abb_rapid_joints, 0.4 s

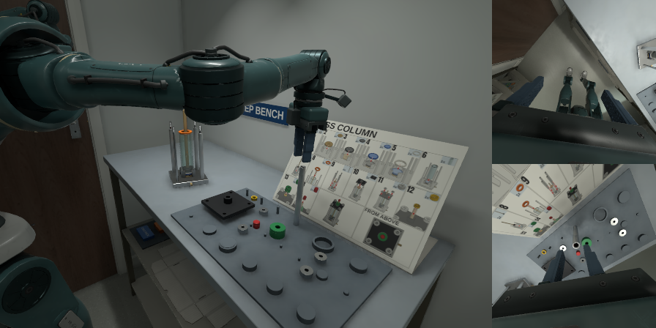R joints 105 94 -97 73 -93 98 -141, 318 -668 212, 0 0 -100, -87 -49 0, 36. L joints 109 39 -82 108 -70 104 -107, 393 137 338, 0 0 -100, 0 -100 0, 110. Torso joints 489. Base. Camera -299 -676 412, 91 22 -36, 25 -97 3
T_ROB_R: MoveAbsJ [105.5,94.1,-97.0,72.7,-93.5,97.5,-140.8], vmax, fine, tool0;
T_ROB_R: g_MoveTo 36.3;
T_ROB_L: MoveAbsJ [108.6,39.0,-81.8,108.2,-69.5,103.8,-107.2], vmax, fine, tool0;
T_ROB_L: g_MoveTo 110.0;
Set_torso [489.3];
Set_base [0.0,0.0,0.0];

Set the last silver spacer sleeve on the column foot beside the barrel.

T_ROB_R: MoveAbsJ [105.3,94.1,-96.8,71.9,-93.8,97.4,-141.6], vmax, fine, tool0;
Set_base [-0.1,0.0,0.0];
